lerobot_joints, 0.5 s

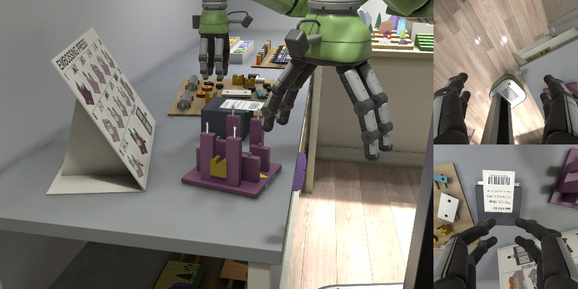R joints -8 -5 48 72 116 153 48, 495 -138 960, -1 1 -100, 25 97 1, 31, tips 19 -24 147, 18 23 146, -18 24 147, -18 -24 147. L joints 41 -20 80 55 115 154 -150, 383 457 1018, 0 0 -100, 72 -70 0, 126, tips 18 74 147, 18 -74 147, -18 -74 147, -18 74 147. Torso joints 798. Base. Camera 548 1036 1229, -5 -93 -36, -100 5 0
{"right_j1.pos": -7.6, "right_j2.pos": -5.0, "right_j3.pos": 47.6, "right_j4.pos": 72.1, "right_j5.pos": 116.3, "right_j6.pos": 153.2, "right_j7.pos": 47.8, "right_grip.pos": 25, "right_thumb_x.pos": 18.9, "right_thumb_y.pos": -24.1, "right_thumb_z.pos": 146.8, "right_index_x.pos": 18.4, "right_index_y.pos": 23.4, "right_index_z.pos": 146.3, "right_middle_x.pos": -18.4, "right_middle_y.pos": 24.2, "right_middle_z.pos": 146.9, "right_ring_x.pos": -18.4, "right_ring_y.pos": -24.2, "right_ring_z.pos": 147.0, "left_j1.pos": 40.6, "left_j2.pos": -20.2, "left_j3.pos": 80.5, "left_j4.pos": 54.7, "left_j5.pos": 114.8, "left_j6.pos": 153.9, "left_j7.pos": -149.9, "left_grip.pos": 100, "left_thumb_x.pos": 18.4, "left_thumb_y.pos": 74.0, "left_thumb_z.pos": 146.6, "left_index_x.pos": 18.4, "left_index_y.pos": -74.1, "left_index_z.pos": 146.5, "left_middle_x.pos": -18.4, "left_middle_y.pos": -74.1, "left_middle_z.pos": 146.5, "left_ring_x.pos": -18.4, "left_ring_y.pos": 74.1, "left_ring_z.pos": 146.5, "t1.pos": 798.3, "forward.pos": 0.0, "left.pos": 0.0, "turn_left.pos": 0.0}

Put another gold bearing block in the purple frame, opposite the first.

{"right_j1.pos": 8.4, "right_j2.pos": -4.6, "right_j3.pos": 42.9, "right_j4.pos": 72.1, "right_j5.pos": 123.7, "right_j6.pos": 143.2, "right_j7.pos": 35.0, "right_grip.pos": 25, "right_thumb_x.pos": 18.8, "right_thumb_y.pos": -24.8, "right_thumb_z.pos": 146.9, "right_index_x.pos": 18.4, "right_index_y.pos": 23.5, "right_index_z.pos": 146.2, "right_middle_x.pos": -18.4, "right_middle_y.pos": 24.3, "right_middle_z.pos": 146.8, "right_ring_x.pos": -18.4, "right_ring_y.pos": -24.3, "right_ring_z.pos": 147.0, "left_j1.pos": 40.6, "left_j2.pos": -20.2, "left_j3.pos": 80.5, "left_j4.pos": 54.7, "left_j5.pos": 114.8, "left_j6.pos": 153.8, "left_j7.pos": -149.8, "left_grip.pos": 100, "left_thumb_x.pos": 18.4, "left_thumb_y.pos": 74.0, "left_thumb_z.pos": 146.6, "left_index_x.pos": 18.4, "left_index_y.pos": -74.1, "left_index_z.pos": 146.5, "left_middle_x.pos": -18.4, "left_middle_y.pos": -74.1, "left_middle_z.pos": 146.5, "left_ring_x.pos": -18.4, "left_ring_y.pos": 74.1, "left_ring_z.pos": 146.5, "t1.pos": 798.3, "forward.pos": -0.1, "left.pos": 0.1, "turn_left.pos": 0.0}
